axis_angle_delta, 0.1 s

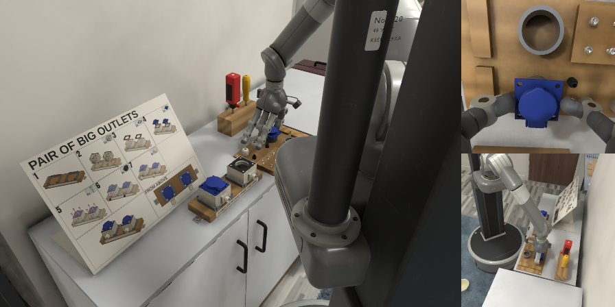R 670 88 40, 0 0 -100, -71 70 0, 56, tips 0 -41 164, 30 124 157, 0 38 166, -30 124 157. Base. Camera -335 336 674, 81 -8 -58, -10 -99 -1

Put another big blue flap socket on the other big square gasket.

position: 0.0 0.0 0.0; rotation: -0.03 -0.99 0.10 0.1; gripper: 4.1; thumb: 0.0 0.3 0.0; index: 0.0 -0.1 0.1; middle: 0.0 -0.3 -0.1; ring: 0.0 0.0 0.0
base: 0.0 0.0 0.0
